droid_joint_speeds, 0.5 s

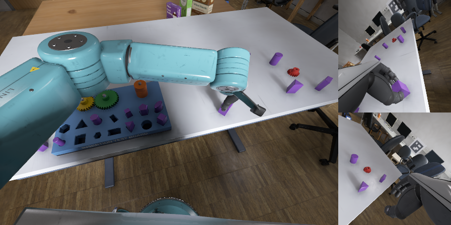R joints 133 77 -110 115 63 -100 93, 487 -464 163, 0 0 -100, 50 -87 0, 35, tips 15 22 124, 21 72 126, 4 72 125. L joints 97 -6 -92 87 53 -68 62, 477 -177 47, 0 0 -100, -78 62 0, 27, tips 15 -26 124, 21 -67 126, 4 -68 125. Torso joints 206. Camera 182 4 427, 55 3 -83, 5 -100 0

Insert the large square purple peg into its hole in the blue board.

[-0.01, 0.00, 0.00, 0.00, 0.00, 0.00, 0.00, 0.64, 0.000, 0.000, 0.000, 0.000, 0.000, 0.000, 0.000, 0.000, 0.000, -0.06, 0.00, 0.04, 0.00, -0.04, -0.03, -0.03, 0.91, 0.003, -0.032, -0.010, -0.001, 0.020, -0.007, -0.001, 0.008, -0.004, 0.002]
